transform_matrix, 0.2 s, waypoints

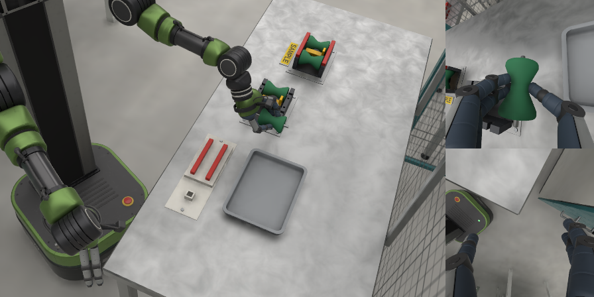R 596 -222 94, 4 1 -100, 84 -54 2, 126, tips 0 -75 146, 12 74 147, -12 74 147. L 568 413 101, 36 61 -71, 38 -79 -48, 24, tips 0 20 144, 12 -21 146, -12 -21 146. Base. Camera 1127 -413 1173, -41 47 -78, 67 74 9
right matrix: 0.537 0.843 0.035 0.596 0.843 -0.537 0.009 -0.222 0.026 0.025 -0.999 0.094; gripper: 0.126; thumb: 0.000 -0.075 0.146; index: 0.012 0.074 0.147; middle: -0.012 0.074 0.147
left matrix: 0.852 0.383 0.358 0.568 0.101 -0.790 0.605 0.413 0.514 -0.480 -0.711 0.101; gripper: 0.024; thumb: 0.000 0.020 0.144; index: 0.012 -0.021 0.146; middle: -0.012 -0.021 0.146
base: 0.000 0.000 0.000

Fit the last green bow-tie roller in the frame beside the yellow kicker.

right matrix: 0.537 0.843 0.037 0.596 0.843 -0.537 0.009 -0.222 0.027 0.026 -0.999 0.094
left matrix: 0.890 0.350 0.293 0.497 0.026 -0.680 0.733 0.475 0.455 -0.645 -0.614 0.094; gripper: 0.010; thumb: 0.000 0.003 0.137; index: 0.012 -0.005 0.141; middle: -0.012 -0.005 0.141
